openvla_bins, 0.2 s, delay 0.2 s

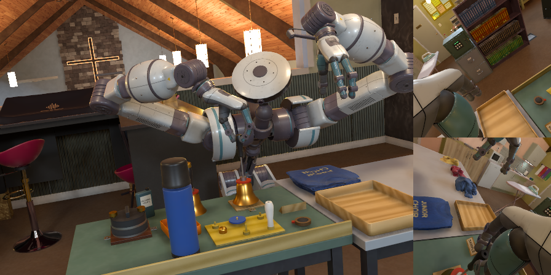R 100 -3 1281, 18 96 19, 87 -7 -48, 15, tips 22 41 153, 34 75 155, 9 76 154. L 382 -139 1208, 11 97 19, -19 -17 97, 119, tips 21 14 152, 30 -130 154, 6 -130 154. Base. Camera 483, -11 -97 -19

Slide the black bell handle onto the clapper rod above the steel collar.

131 148 132 128 128 128 0 128 128 128 128 127 129 128 128 128 128 128 128 128 128 128 255 128 128 128 128 128 128 128 128 128 128 128 128
